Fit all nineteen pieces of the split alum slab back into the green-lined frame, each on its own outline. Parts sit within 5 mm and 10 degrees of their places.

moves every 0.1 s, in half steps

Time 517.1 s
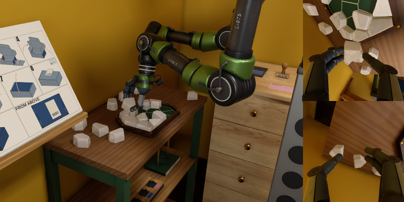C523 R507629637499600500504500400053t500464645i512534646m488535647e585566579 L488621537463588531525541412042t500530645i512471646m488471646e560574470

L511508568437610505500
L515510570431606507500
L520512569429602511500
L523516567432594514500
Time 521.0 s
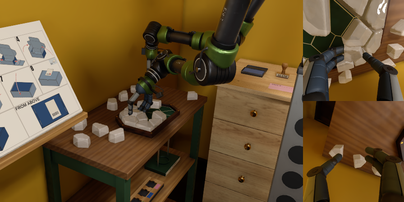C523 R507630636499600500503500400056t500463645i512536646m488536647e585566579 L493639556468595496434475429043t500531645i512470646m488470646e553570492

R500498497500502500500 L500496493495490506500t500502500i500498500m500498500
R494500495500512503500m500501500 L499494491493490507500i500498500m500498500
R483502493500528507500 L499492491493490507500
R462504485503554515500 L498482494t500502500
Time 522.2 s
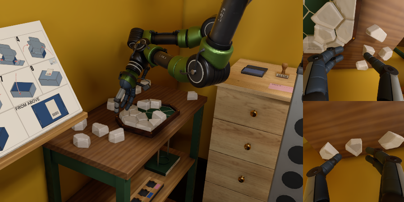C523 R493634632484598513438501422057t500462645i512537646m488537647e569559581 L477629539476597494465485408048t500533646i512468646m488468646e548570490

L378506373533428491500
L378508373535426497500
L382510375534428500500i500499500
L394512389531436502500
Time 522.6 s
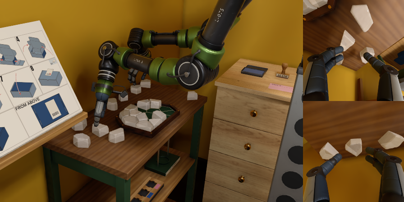C523 R492634632484598513437501422057t500462645i512537646m488537647e569559581 L457631520479598504504505400048t500533646i512468646m488468646e539569485

L411514406527446503500
L438514434518462504500
L463512458511476505500
L482508478505488504500
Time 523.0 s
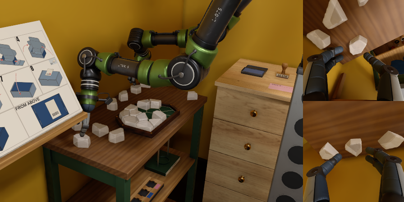C523 R492634632484598514437501422057t500462645i512537646m488537647e569559581 L447633509476597509525515404049t500533646i512467646m488468646e533568482

hold
hold
hold
L503498500
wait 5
R502504499
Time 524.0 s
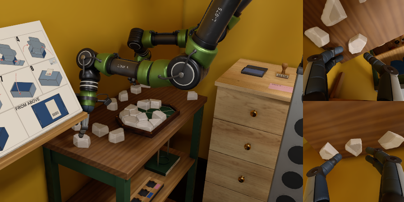C523 R493634632484598513438501422057t500462645i512537646m488537647e569559581 L446634509476597509526516405049t500533646i512467646m488468646e533568482

R502512499498500501500
R502524499
R502534499 L503498500
R502542499
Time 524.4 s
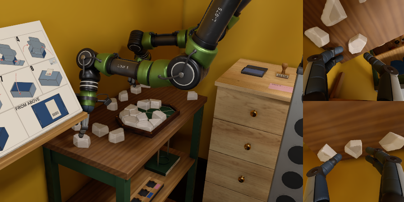C523 R492637632484598513437500422057t500462645i512537646m488537647e568558581 L446634509476597509526516405049t500533646i512467646m488468646e533568482

R502542499
R502536499
R502526499
hold
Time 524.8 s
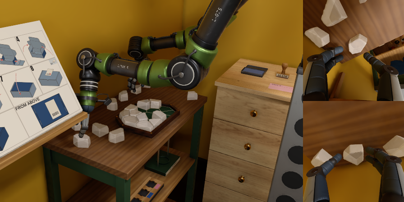C523 R492644632484598513438500422057t500462645i512537646m488537647e565556582 L446634509476597509526516405049t500533646i512467646m488468646e533568482

hold
R504500499
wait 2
L502498499
hold
R503498500
hold
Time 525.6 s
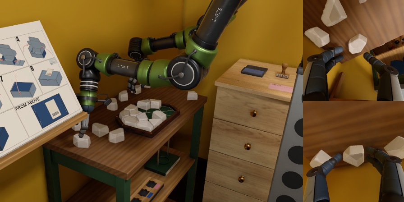C523 R492645632484598513437500422057t500462645i512537646m488537647e565555582 L446634509476597509526516405049t500533646i512467646m488468646e533568482

hold
R504498499t500505500i500495500m500495500
hold
R504500499t500505500i500495500m500495500
Rt500505500i500495500m500495500
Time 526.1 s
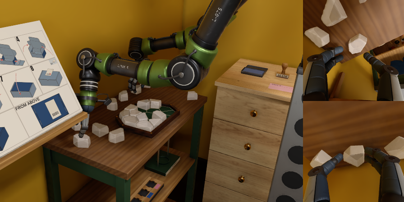C523 R493645632484598513438500422050t500466645i512533647m488533647e565556582 L446634509476597509526516405049t500533646i512467646m488468646e533568482

Rt500502500i500499500m500498500
Rt500505499i500496499m500496499
R503498500t500509498i500494499m500493499
R503494500t500510498i500492499m500492499
R502484499t500511498m500491499
R502468499t500510498i500492499
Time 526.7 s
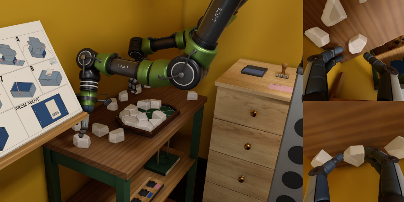C523 R493644632484598513438500422048t500467645i512532647m488533647e566556582 L446634509476597509526516405049t500533646i512467646m488468646e533568482

R503446498501502502500
R504428495500508503500m500491498
R509422489495524506500
R514426478489544513500
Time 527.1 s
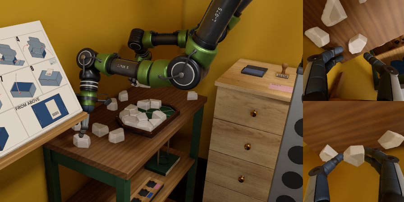C523 R493633631483598513432498426048t500467645i512532647m488532647e570559581 L446634509476597509526516405049t500533646i512467646m488468646e533568482

R520442466485572523500
R527460451480594534500
R533474442480610541500
R537482435481618543500
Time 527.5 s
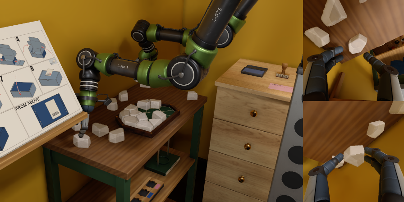C523 R497627624471595515408477469048t500467645i512532647m488532647e576563579 L446634509476597509526516405049t500533646i512467646m488468646e533568482

R541486429484622543500
R542488424489624543500
R544490420491628536500
R546492416491630529500
